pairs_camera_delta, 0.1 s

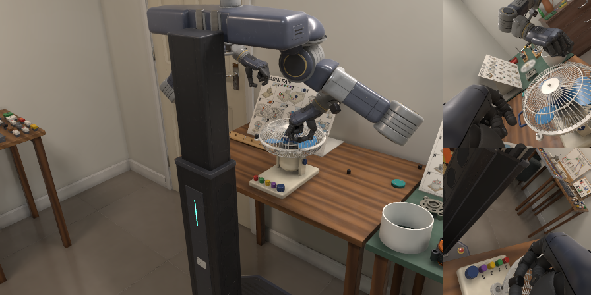R 267 -21 1377, 0 85 52, -100 -4 7, 3, tips 18 34 106, 18 58 108, 7 45 63, -10 42 56, -22 42 51. L 157 -243 1608, 28 93 24, -69 3 72, 14, tips 17 -26 107, 17 -67 108, 7 -43 74, -10 -40 66, -21 -39 59. Base. Camera 811, -6 -90 -44

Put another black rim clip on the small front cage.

R: position x=-3 y=+3 z=+2 rotation rx=+0.1 ry=-0.5 rz=+0.1 grip=-3 thumb thumb_x=+1 thumb_y=+8 thumb_z=-4 index index_x=+2 index_y=-10 index_z=-6 middle middle_x=+0 middle_y=-1 middle_z=+0 ring ring_x=+0 ring_y=-1 ring_z=+0 little little_x=+0 little_y=+0 little_z=+0 | L: position x=+0 y=+0 z=+0 grip=-1 thumb thumb_x=+0 thumb_y=+0 thumb_z=+1 index index_x=+0 index_y=+0 index_z=+0 middle middle_x=+0 middle_y=+0 middle_z=+0 ring ring_x=+0 ring_y=+0 ring_z=+0 little little_x=+1 little_y=+1 little_z=-1 | base forward=+0 left=+0 turn_left=+0.0
